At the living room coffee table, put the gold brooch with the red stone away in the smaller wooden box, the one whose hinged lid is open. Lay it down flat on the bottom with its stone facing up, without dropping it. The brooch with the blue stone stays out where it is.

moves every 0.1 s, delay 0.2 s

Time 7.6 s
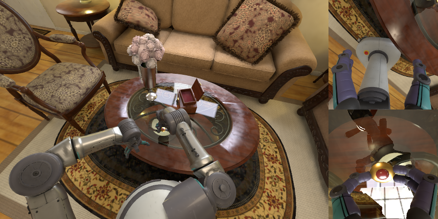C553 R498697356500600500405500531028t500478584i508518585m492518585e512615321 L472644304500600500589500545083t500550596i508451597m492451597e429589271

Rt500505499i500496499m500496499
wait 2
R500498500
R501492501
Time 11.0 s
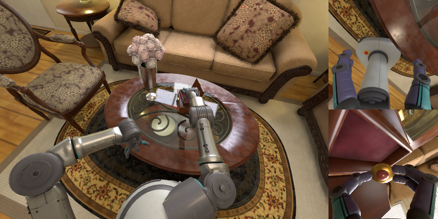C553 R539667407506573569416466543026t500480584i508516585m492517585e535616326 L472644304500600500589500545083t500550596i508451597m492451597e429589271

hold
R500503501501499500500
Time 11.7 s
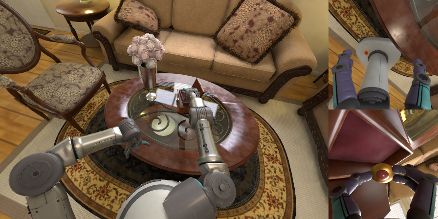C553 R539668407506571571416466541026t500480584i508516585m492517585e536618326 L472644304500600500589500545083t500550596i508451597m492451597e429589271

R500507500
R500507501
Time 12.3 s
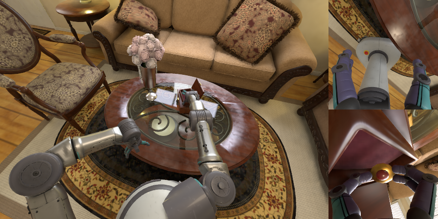C553 R539672407505570571415466540026t500480584i508516585m492517585e536622326 L472644304500600500589500545083t500550596i508451597m492451597e429589271

R500507501
R500506501
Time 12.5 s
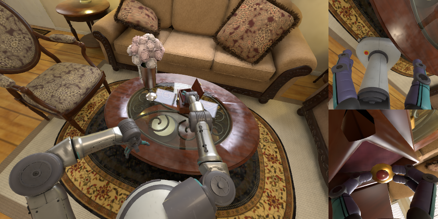C553 R539673407505570571415466540026t500480584i508516585m492517585e536624325 L472644304500600500589500545083t500550596i508451597m492451597e429589271

hold
hold
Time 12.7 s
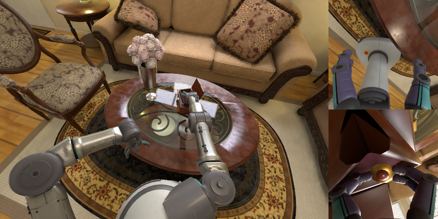C553 R539674407505570571415466540026t500480584i508516585m492517585e536626325 L472644304500600500589500545083t500550596i508451597m492451597e429589271

hold
hold
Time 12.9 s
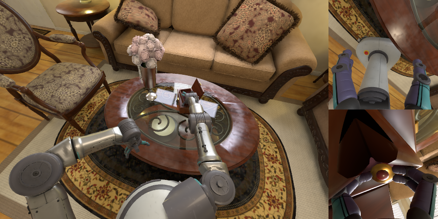C553 R539675407505570571415466540026t500480584i508516585m492517585e536627325 L472644304500600500589500545083t500550596i508451597m492451597e429589271

R501502502
hold
hold
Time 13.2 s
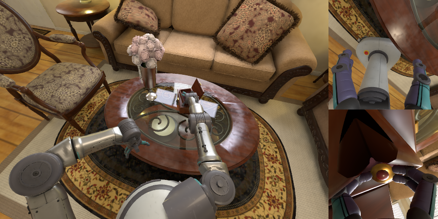C553 R539675407505570571415466540026t500480584i508516585m492517585e536627325 L472644304500600500589500545083t500550596i508451597m492451597e429589271

hold
Rt500503499i500498499m500497499
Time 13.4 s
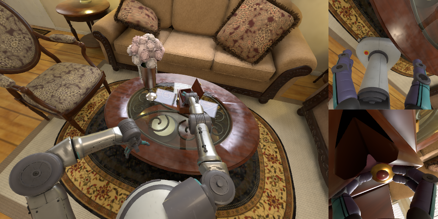C553 R540675408505570572415466540026t500480584i508516585m492517585e536628325 L472644304500600500589500545083t500550596i508451597m492451597e429589271

Rt500501500i500499500m500499500
Rt500499500i500501500m500501500
hold
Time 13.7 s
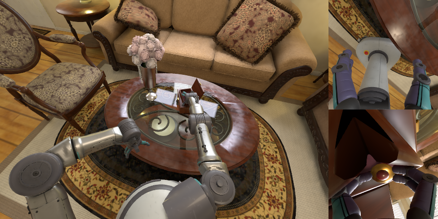C553 R540675408505570571415466540026t500480584i508516585m492517585e536628325 L472644304500600500589500545083t500550596i508451597m492451597e429589271

Rt500498500i500502500m500502500
Rt500498500i500502500m500502500
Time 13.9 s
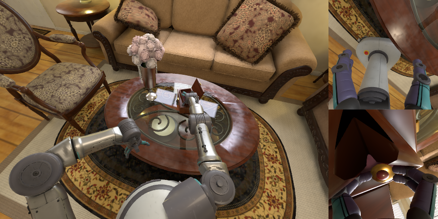C553 R540675408505570571415466540026t500479585i508517585m492517585e536628325 L472644304500600500589500545083t500550596i508451597m492451597e429589271

Rt500495500i500504500m500503500
Rt500495500i500503500m500503500
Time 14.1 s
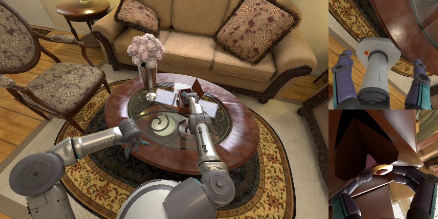C553 R540675408505570571415466540027t500479584i508517585m492518585e536628325 L472644304500600500589500545083t500550596i508451597m492451597e429589271

Rt500495500
Rt500496500
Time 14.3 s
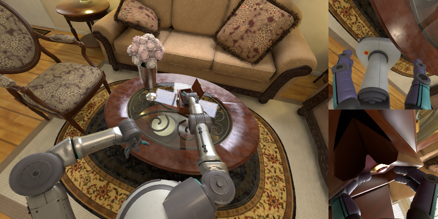C553 R539675408505570571415466540030t500478584i508519585m492520585e536628325 L472644304500600500589500545083t500550596i508451597m492451597e429589271

Rt500496500i500503500
hold
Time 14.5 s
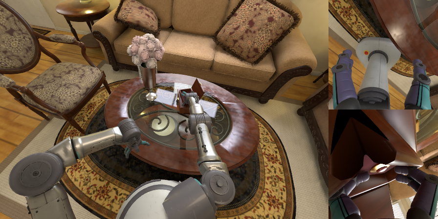C553 R540675408505570571415466540034t500475584i508519585m492522585e536628325 L472644304500600500589500545083t500550596i508451597m492451597e429589271

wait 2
R500499501t500503500i500501500m500499499
R500495501t500505500i500498500m500497499
R500487502t500508498i500496499m500495498
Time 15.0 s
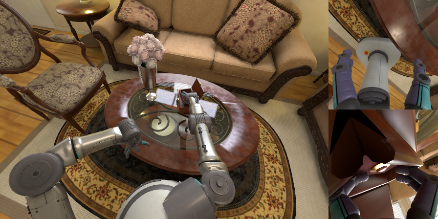C553 R540675408505570571415466540035t500475584i508520585m492522585e536628325 L472644304500600500589500545083t500550596i508451597m492451597e429589271

R500481502m500496499
R500478501t500504499i500496499m500497499
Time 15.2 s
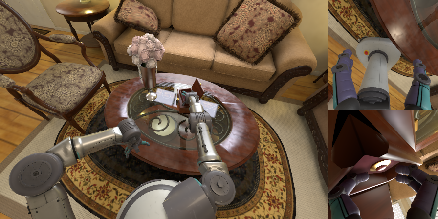C553 R539674407505570571415466540032t500477584i508520585m492521585e536625325 L472644304500600500589500545083t500550596i508451597m492451597e429589271

R500480500t500497501i500502501m500501501
R500488500t500498502m500502501
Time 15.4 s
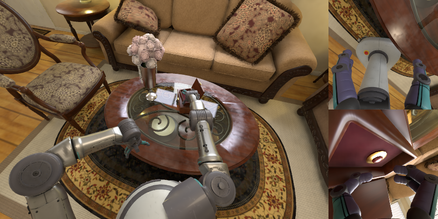C553 R539670408505570571415466540025t500481583i508517584m492518584e536620326 L472644304500600500589500545083t500550596i508451597m492451597e429589271

R500496501
hold
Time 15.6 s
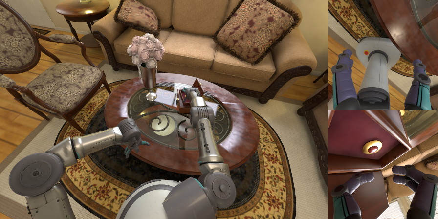C553 R540665408505570571415466540023t500482583i508516584m492517584e536615326 L472644304500600500589500545083t500550596i508451597m492451597e429589271

hold
R497493494t500499500i500501500m500501500
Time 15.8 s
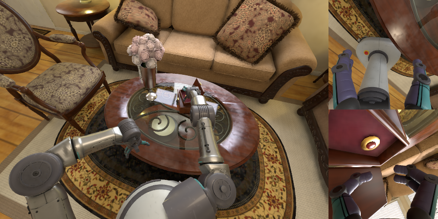C553 R539664408505570571415466540027t500480584i508519585m492519584e536614326 L472644304500600500589500545083t500550596i508451597m492451597e429589271

R493484486t500495500i500504500m500505500
R491477478t500492500i500508500m500508500
